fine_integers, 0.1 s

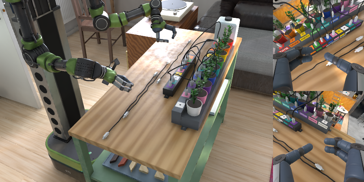R 545 -141 946, 82 30 -50, 49 -81 31, 27, tips 0 -22 130, 12 21 131, -12 22 131. L 532 352 947, 81 -24 -54, -47 -81 -35, 27, tips 0 22 130, 12 -22 131, -12 -22 131. Base. Camera 1040 -932 1627, -41 68 -61, 88 47 -6
54460,-14076,94558,25344,9531,15710,2665,0,-2225,12950,1151,2146,13057,-1151,2154,13067,53244,35240,94654,-25253,9426,-14773,2702,0,2245,12962,1152,-2154,13059,-1151,-2181,13066,0,0,0

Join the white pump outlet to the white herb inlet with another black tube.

53551,-16284,94561,25277,9453,14886,2684,0,-2282,12997,1151,2142,13094,-1151,2142,13076,53251,35240,94628,-25255,9424,-14765,2734,0,2290,12896,1151,-2175,13051,-1152,-2209,13073,-5,9,-1
